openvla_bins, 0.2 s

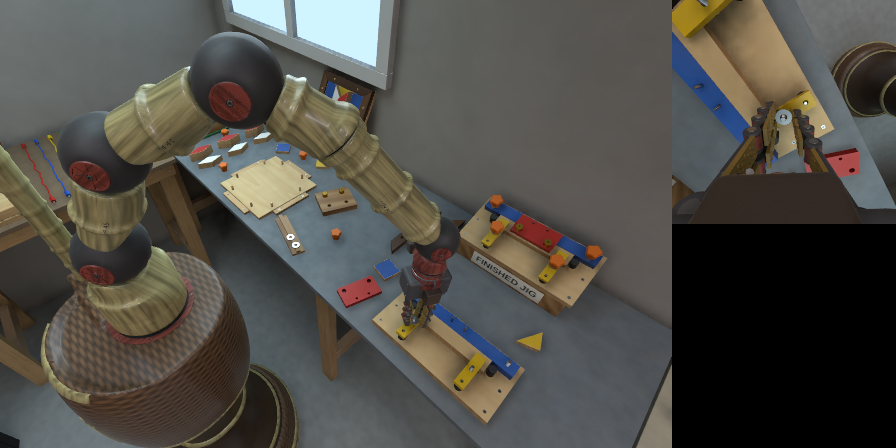R 185 220 838, 1 70 71, -98 16 -14, 21. Base. Camera 820, -1 -70 -71

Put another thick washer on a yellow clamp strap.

128 128 128 128 128 128 70 128 128 128
